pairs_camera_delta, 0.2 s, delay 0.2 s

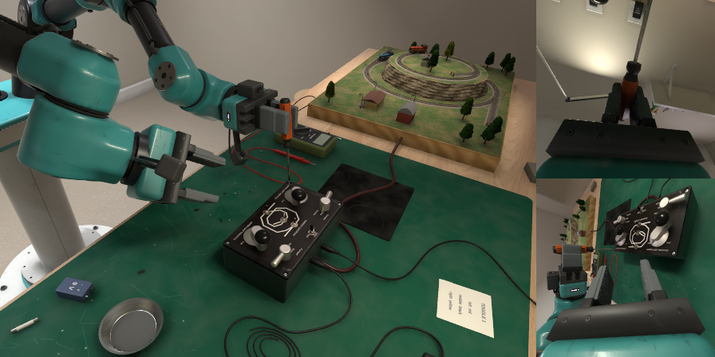R -86 2 522, 79 25 56, -16 97 -20, 44. L 31 -100 604, 81 32 -49, 58 -44 68, 17. Camera 465, 4 -80 -60

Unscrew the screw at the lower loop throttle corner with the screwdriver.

R: position x=+0 y=+0 z=+0 rotation rx=+0.0 ry=+0.1 rz=-0.1 | L: position x=+1 y=+0 z=+3 rotation rx=-2.9 ry=-21.1 rz=-11.3 grip=-17
